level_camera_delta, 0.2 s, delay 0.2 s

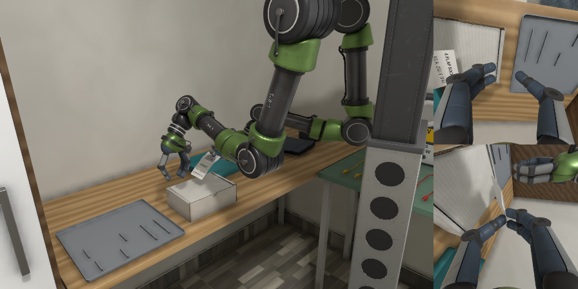R -21 470 1163, -90 35 -25, -31 -93 -19, 0, tips 0 -6 145, 12 7 146, -12 8 146. L -164 488 1030, -4 100 -3, -75 -5 -66, 33, tips 0 25 145, 12 -25 146, -12 -25 146. Base. Camera 653, -1 35 94, 100 3 0

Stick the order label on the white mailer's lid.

R471510465501491500500t500505498i500493497m500495498 L500500500500500500501t500500500i500500500m500500500 B500500500
